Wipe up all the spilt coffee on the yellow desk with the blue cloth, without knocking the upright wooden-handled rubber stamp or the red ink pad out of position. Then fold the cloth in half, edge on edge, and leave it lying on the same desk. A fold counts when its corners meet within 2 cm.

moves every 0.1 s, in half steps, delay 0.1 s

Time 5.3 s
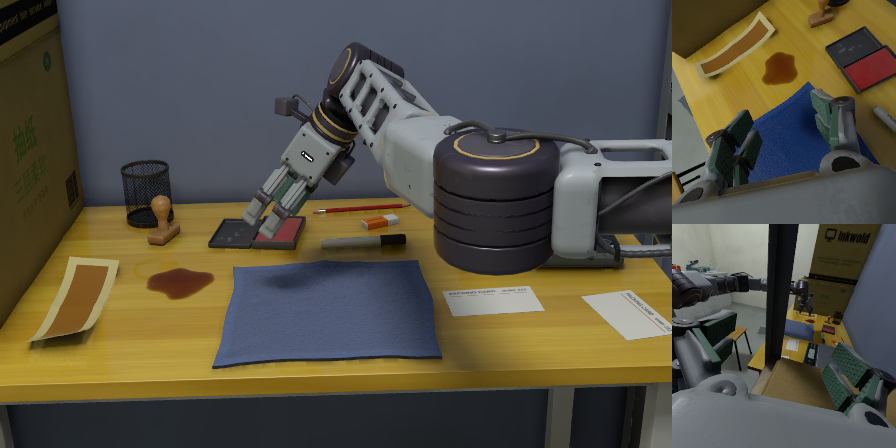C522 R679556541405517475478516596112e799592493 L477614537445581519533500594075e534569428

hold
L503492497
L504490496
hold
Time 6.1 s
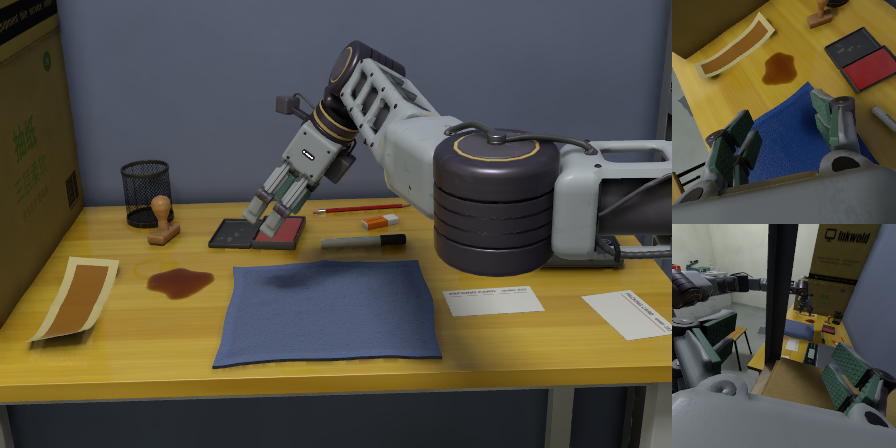C522 R679556542405517475478516596112e799592493 L478614537445581520533500594075e534569427

L467548517
L459558521
L461554519501500501500
L468552515
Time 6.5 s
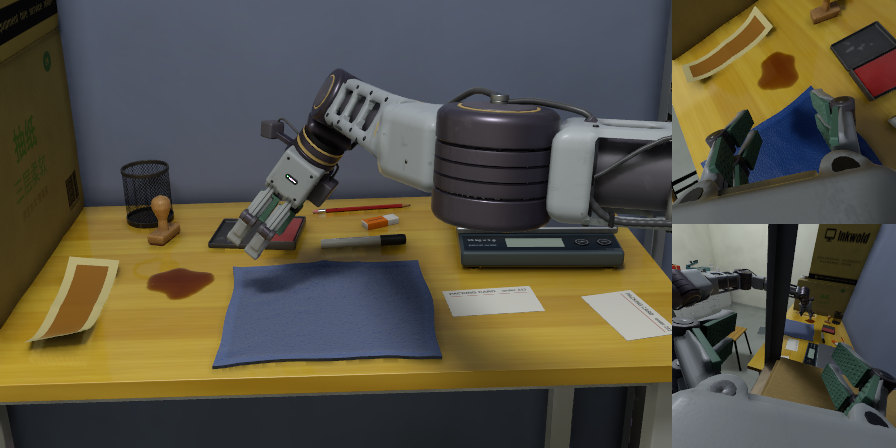C522 R679556542405517475478516596112e799592493 L470625541444581519533501594075e534563433

L477550510
L488542505
L496536501e510490529
L501534499501500501500e508490530
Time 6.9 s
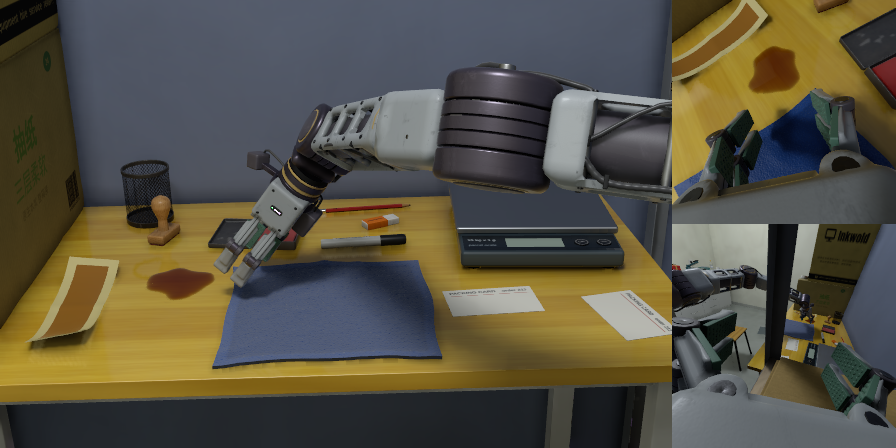C522 R679556542405517475478516596112e799592493 L465636543444580519533501594075e536559442

L501530499e510490526
L503516497
hold
hold
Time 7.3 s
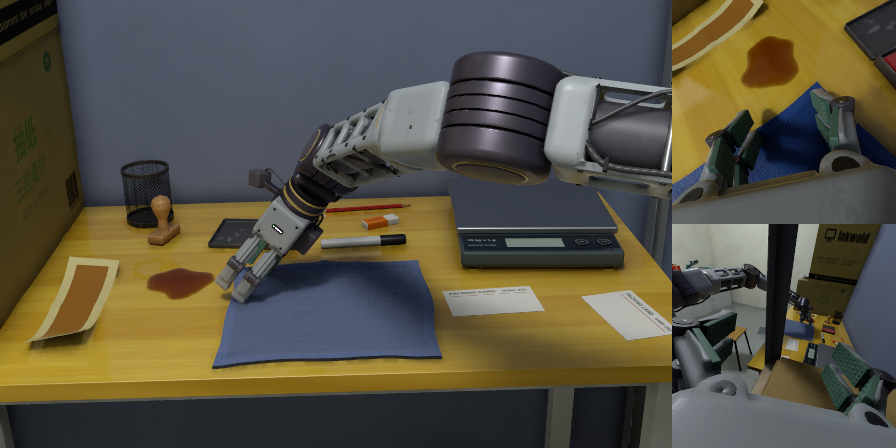C522 R679556542405517475478516596112e799592493 L465641543443580520533500594075e538557446

L502500496
hold
L502506496
L502512496
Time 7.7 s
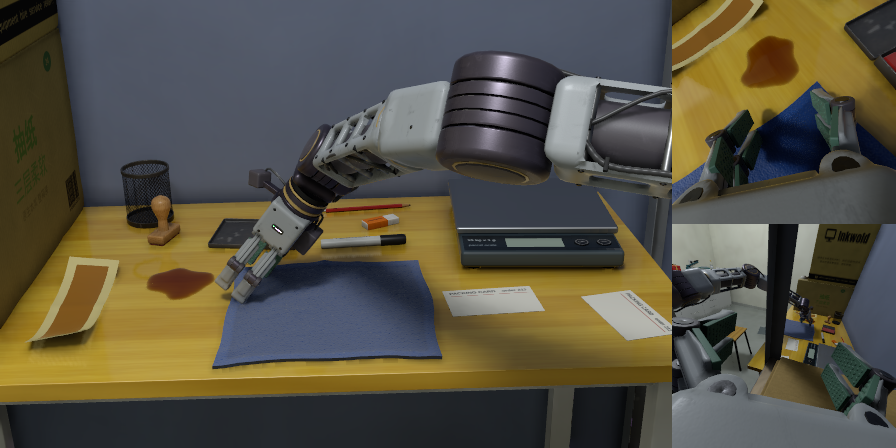C522 R679556541405517475478516596112e799592493 L465641543443580520533500594075e538557446

L503512497
hold
L502512496
hold
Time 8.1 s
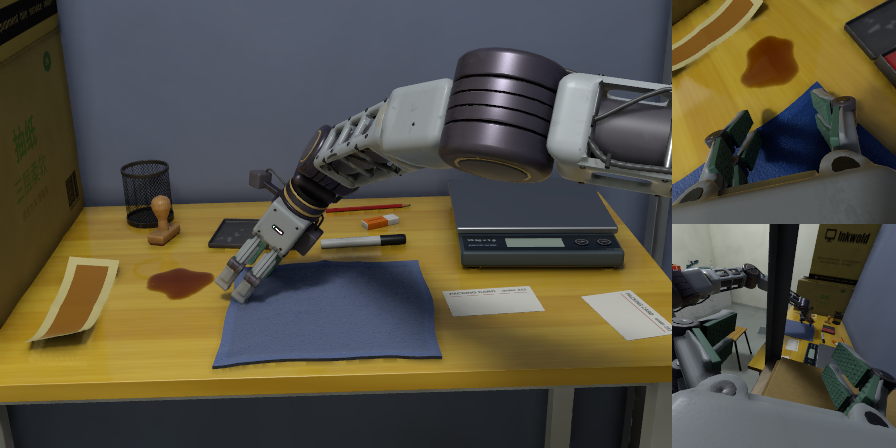C522 R679556541405517475478516596112e799592493 L465642543443580519533501594076e538557447

L497512494503500500500
L473510492504500507500e505496514
R500498497 L445508487506500516500e509492519
L430508485508500520500e506506522
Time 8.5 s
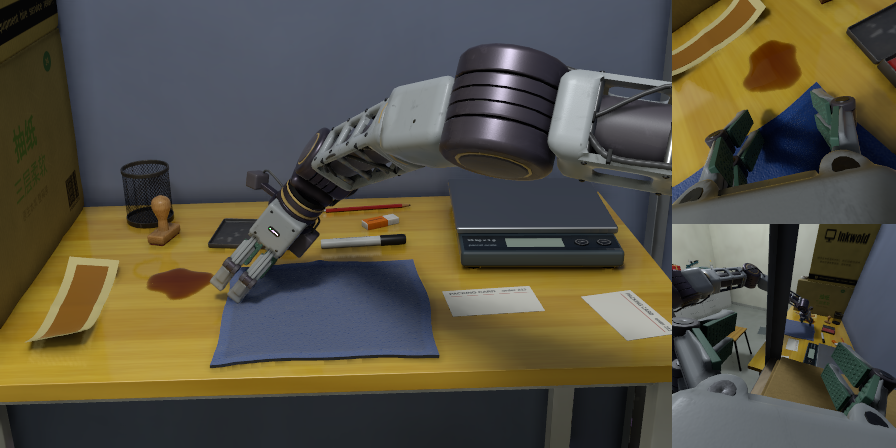C522 R679556541405516475478516596112e799592493 L463642543441578521533500594076e538557448

L429508484509500522500e506512522
R500496497 L429508484508498520500
L431508487503498519500
L448508490502500514497e516512542
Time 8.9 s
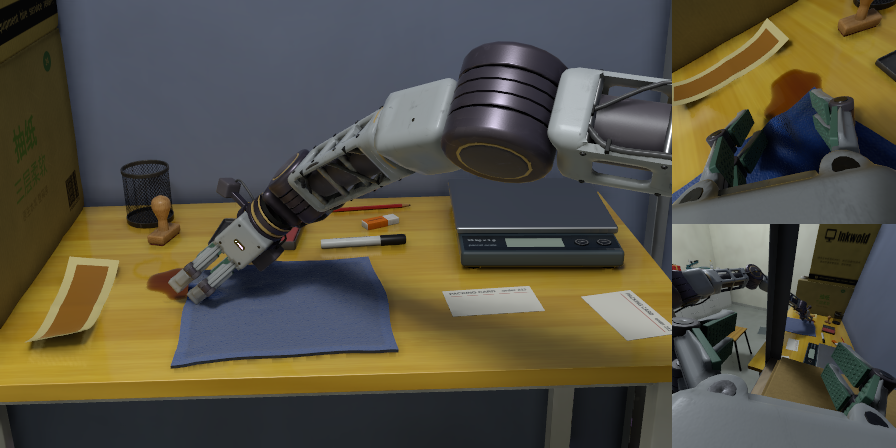C522 R679556541405517475478516596112e799592493 L447641541430566526533499594074e539558452

R500498500 L466508490501500510500e514506539
L479512489e520498546
L483510491498498504500e529492555
L486508491498498504500e523498544
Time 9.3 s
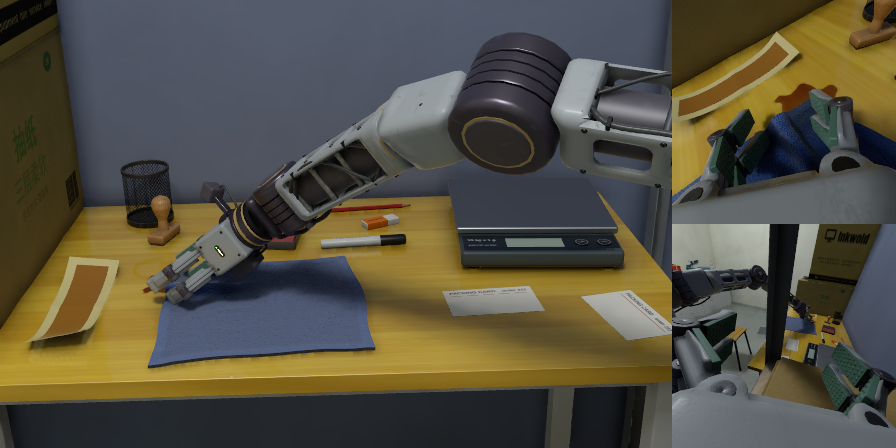C522 R679556541405516475478516596112e799592493 L441641541426562528534499594073e542557459

hold
hold
L498506491
hold
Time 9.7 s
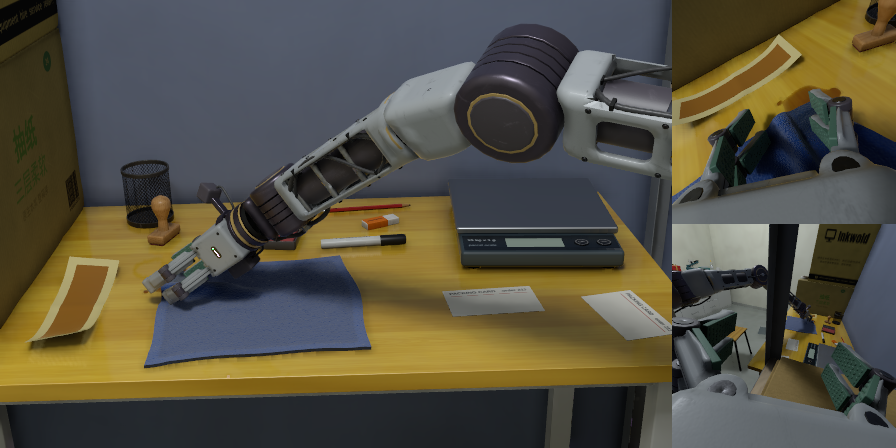C522 R679556541405517475478516596112e799592493 L439641541425561527534499594072e545556463

hold
L505480490494498497500
L513456488492498494500
L527446489495500491500e497454476
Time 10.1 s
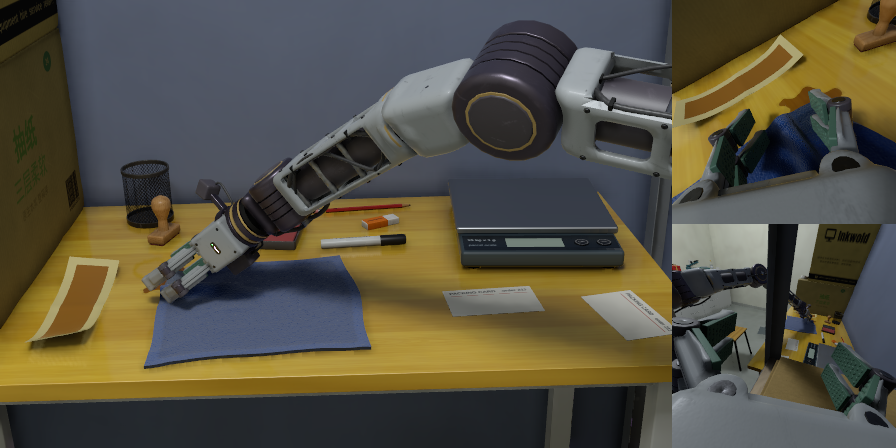C522 R679556542405517475478516596112e799592493 L440639540426563525533500594072e544555462

L537446488495500488500e502450482
L542450489495500488500e506452486
R503498497 L530468492496500493500e506472495
Le503494503
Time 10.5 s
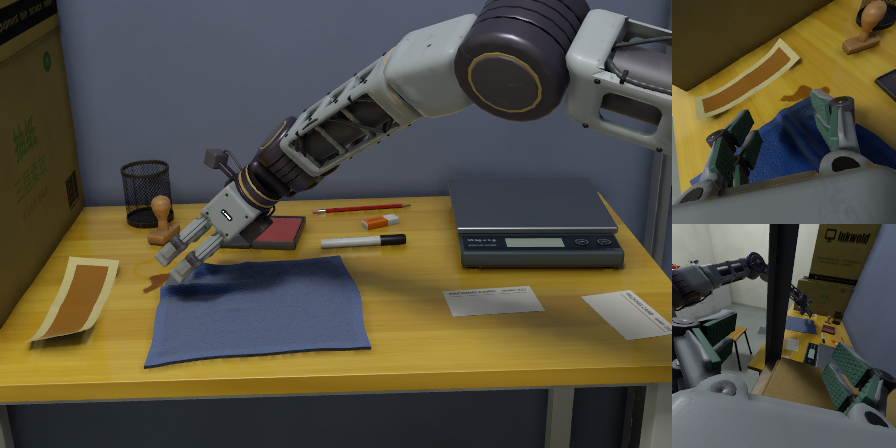C522 R679556541405516475478516596112e799592492 L447629538431569524533501594074e544543456

R499498499 L503498497499500499500
hold
hold
hold
